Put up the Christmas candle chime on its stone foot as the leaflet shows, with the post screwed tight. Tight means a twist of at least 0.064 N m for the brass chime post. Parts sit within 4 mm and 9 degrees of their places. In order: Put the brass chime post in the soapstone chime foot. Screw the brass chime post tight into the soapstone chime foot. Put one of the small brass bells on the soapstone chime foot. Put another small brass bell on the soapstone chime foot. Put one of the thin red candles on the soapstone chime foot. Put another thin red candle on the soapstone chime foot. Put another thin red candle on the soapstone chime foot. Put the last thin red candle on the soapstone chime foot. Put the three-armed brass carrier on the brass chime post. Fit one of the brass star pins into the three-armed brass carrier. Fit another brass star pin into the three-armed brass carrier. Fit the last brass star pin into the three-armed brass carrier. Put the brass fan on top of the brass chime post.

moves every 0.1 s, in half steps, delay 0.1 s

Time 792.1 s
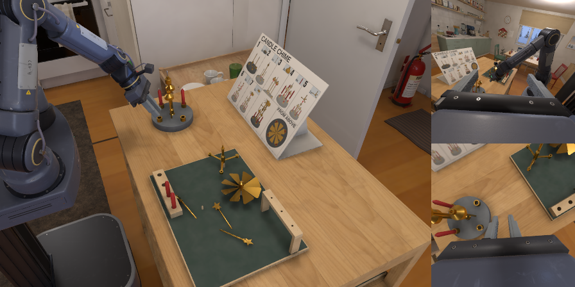C542 R450679479550586493487499401024e385569450 L373596546571509430431487429110e276587538

R526498380497544497500
R526498374498546496500
R524498376498546496500e524486454
R525500379497544494500e531492458
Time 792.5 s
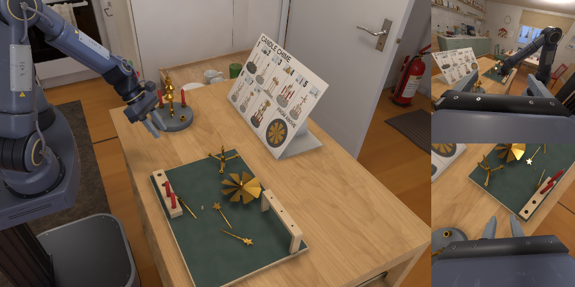C542 R456678451547585475455499411030e386567444 L373596546571509430431487429110e276587538

R524500376497546494500e542494457
R522498384497544497500e548496457
R519498390497540497500
R513510417498530496500
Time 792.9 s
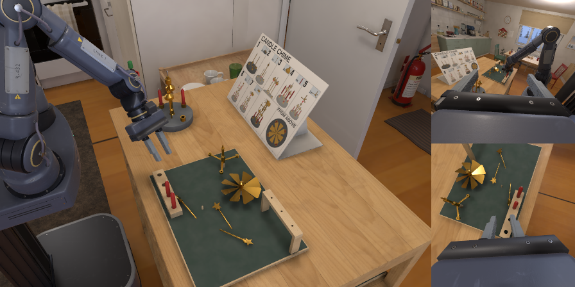C542 R461678427539583461430499428030e390567441 L373596546571509430431487429110e276587538

R508528459499516499500
R502530491
R500516503500502500500
hold
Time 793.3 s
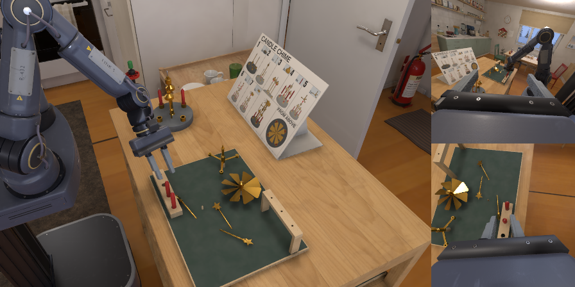C542 R463682415534583455421500439030e395569443 L373596546571509430431488429110e276587538

R499502504
hold
R497510506500500500497
R494526503
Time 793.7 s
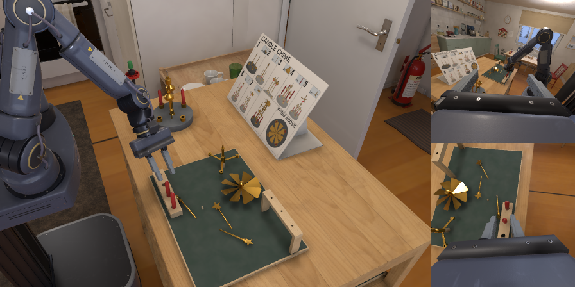C542 R463683415534583455420500440030e395569444 L373596546571509430431487429110e276587538

R494536503
R496538504500498500496
R499536504
R499534504
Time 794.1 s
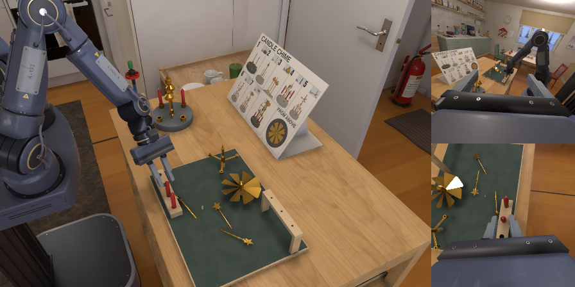C542 R462690415534582455421500439025e398574451 L373596546571509430431487429110e276587538

R499524504
R499512504
hold
L496504513
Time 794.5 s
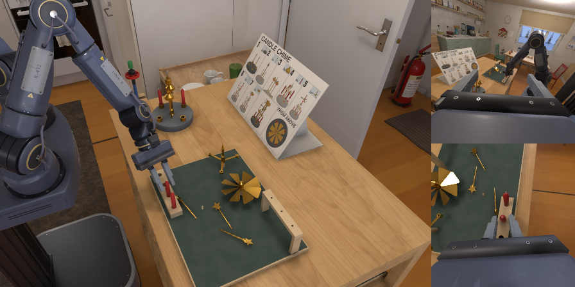C542 R462694415534582455421500439025e401578455 L373596546571509430431487429110e276587538

R497500506500500500497
hold
hold
hold
hold
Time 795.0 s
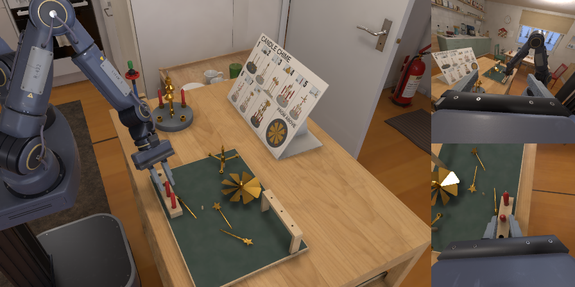C542 R462694415534582455421500439022e401577455 L373596546571509430431487429110e276587538

R499502504500500500497
hold
R499502504500500500497
hold
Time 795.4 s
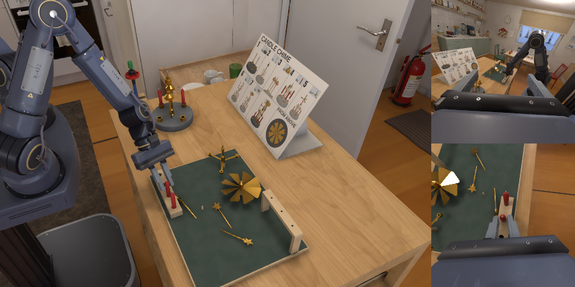C542 R462694415535582455421500439016e401578456 L373596546571509430431487429110e276587538

R500500503500500500497
hold
R499500504500500500497
hold
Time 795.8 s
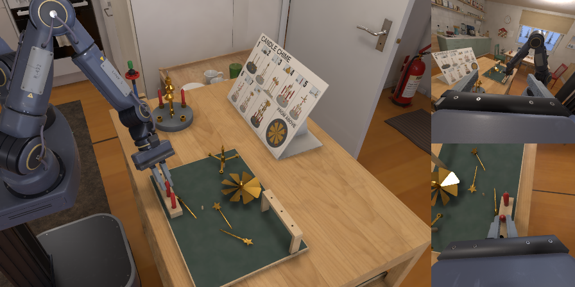C542 R462694415535582455421500439012e401577456 L373596546571509430431487429110e276587538

hold
hold
R499502504
R499502504500500500497
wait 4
R497502506
hold
hold
